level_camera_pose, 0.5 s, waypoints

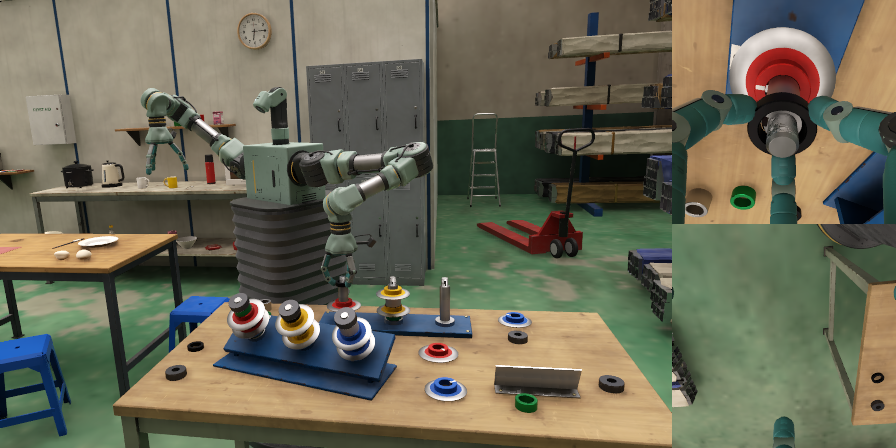R -640 185 1914, 0 100 0, 69 0 -73, 142, tips 0 -82 147, 71 41 147, -71 41 147. L -2 506 1503, 0 100 0, 53 0 -85, 39, tips 0 26 146, 24 -14 145, -24 -14 146. Base. Camera 647, -1 21 98, 100 5 0
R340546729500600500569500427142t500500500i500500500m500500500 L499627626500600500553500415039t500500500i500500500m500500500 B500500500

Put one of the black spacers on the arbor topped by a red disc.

L499638626500600500553500415024t500488496i484509494m515509494
